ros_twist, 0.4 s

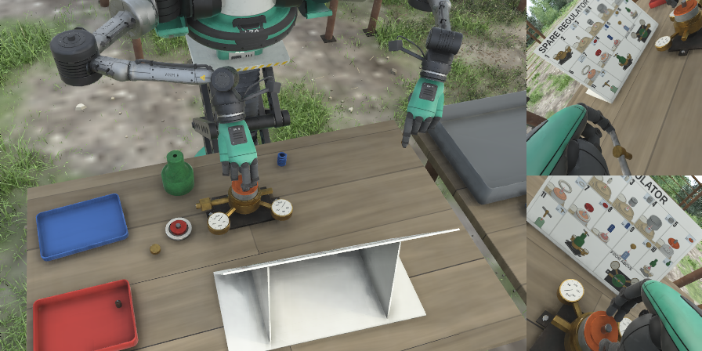R 527 -125 127, 0 0 -100, 100 1 0, 30, tips 15 25 124, 24 70 125, 7 70 125, -10 40 66, -21 39 59. L 505 288 142, -1 0 -100, -82 58 1, 43, tips 15 -8 125, 15 -85 125, 6 -45 63, -10 -43 56, -22 -42 51. Base. Camera 1217 -322 982, -61 21 -76, 29 96 4

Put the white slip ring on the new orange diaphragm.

right_twist: {linear: {x: 0.027, y: -0.179, z: 0.029}, angular: {x: 0.00, y: 0.00, z: 0.00}}
right_gripper: {position: 0.068}
right_thumb: {thumb_x: 0.000, thumb_y: -0.034, thumb_z: 0.000}
right_index: {index_x: 0.000, index_y: 0.033, index_z: 0.000}
right_middle: {middle_x: 0.000, middle_y: 0.033, middle_z: 0.000}
right_ring: {ring_x: 0.000, ring_y: 0.000, ring_z: 0.000}
right_little: {little_x: 0.000, little_y: 0.000, little_z: 0.000}
left_twist: {linear: {x: 0.000, y: 0.000, z: 0.000}, angular: {x: 0.00, y: 0.00, z: 0.00}}
left_gripper: {position: 0.028}
left_thumb: {thumb_x: 0.000, thumb_y: 0.000, thumb_z: 0.000}
left_index: {index_x: 0.000, index_y: 0.000, index_z: 0.000}
left_middle: {middle_x: 0.000, middle_y: 0.000, middle_z: 0.000}
left_ring: {ring_x: 0.000, ring_y: 0.000, ring_z: 0.000}
left_little: {little_x: 0.000, little_y: 0.000, little_z: 0.000}
cmd_vel: {linear: {x: 0.000, y: 0.000}, angular: {z: 0.000}}
